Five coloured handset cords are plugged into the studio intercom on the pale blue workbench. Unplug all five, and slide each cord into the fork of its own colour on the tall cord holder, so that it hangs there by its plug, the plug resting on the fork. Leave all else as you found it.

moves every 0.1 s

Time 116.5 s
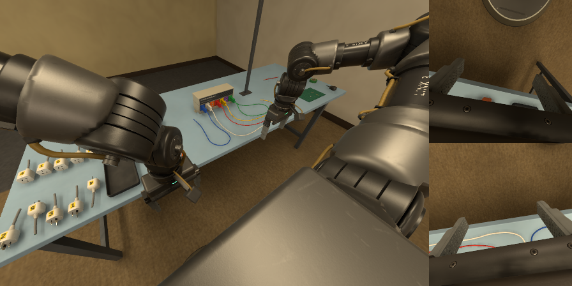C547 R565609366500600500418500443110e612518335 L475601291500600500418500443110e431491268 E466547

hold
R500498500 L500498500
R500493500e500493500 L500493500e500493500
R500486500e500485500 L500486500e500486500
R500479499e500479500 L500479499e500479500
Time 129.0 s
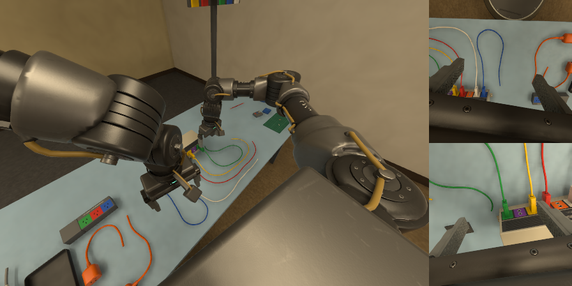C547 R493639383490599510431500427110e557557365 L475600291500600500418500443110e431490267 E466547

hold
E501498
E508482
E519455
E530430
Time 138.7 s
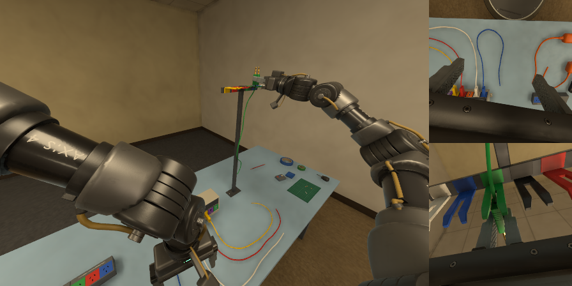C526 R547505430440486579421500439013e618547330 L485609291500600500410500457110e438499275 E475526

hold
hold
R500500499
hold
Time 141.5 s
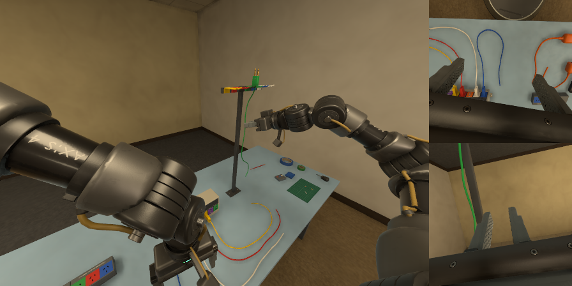C526 R538552405442535574422503437027e626551323 L485609291500600500410500457110e438499275 E475526

R478555483486499488500
R478555483487499488500
R478555483487499487500e477495520
R478556482486499487500
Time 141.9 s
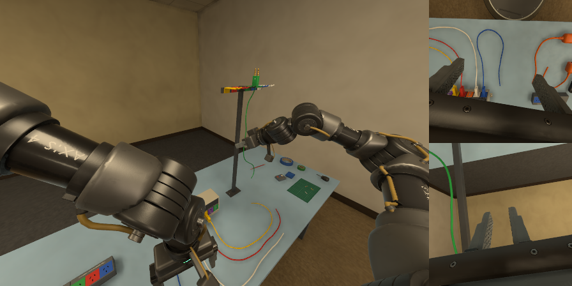C526 R529575398449557564424505436027e619550330 L485609291500600500410500457110e438499275 E475526

R479554483486500488500
R478555482487500489500
R478555483487500489500
R478554483487500489500e464503522
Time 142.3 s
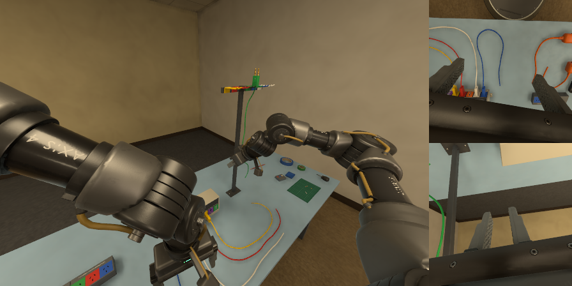C526 R519600390461577550424505435027e606551339 L485609291500600500410500457110e438499275 E475526

R478553483487500490500
R477553483488501491500
R477553484488502491500
R477553485489502492500
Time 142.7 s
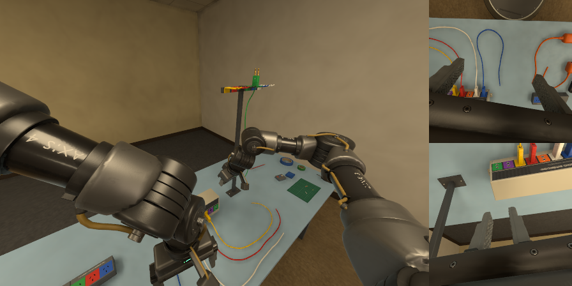C526 R510622383473589536424503435027e590555347 L485609291500600500410500457110e438499275 E475526

R477552486489502493500
R477552486489502493500e457520511
R477551486490503493500e457518509
R476551487491503494500
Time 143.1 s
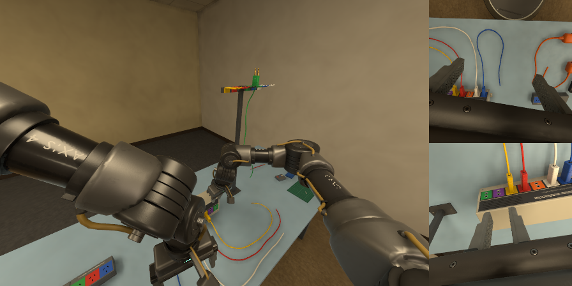C526 R500643378483596523422501438027e572563352 L485609291500600500410500457110e438499275 E475526

R477550493491503495500
R479549500492502495500
R483547507494501496500
R486545511495500497500
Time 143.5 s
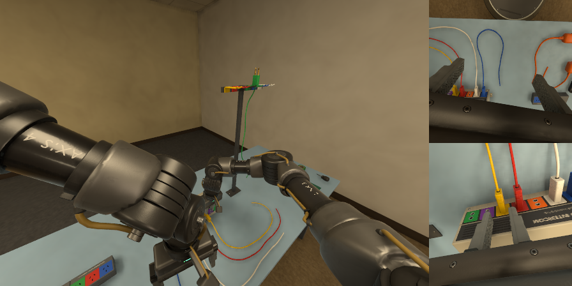C526 R493663378490599513420500440027e556574352 L485608291500600500410500457110e438499275 E475526

R491539511497500498500
R494534508
R497528504e488514495
R499522503501500500500
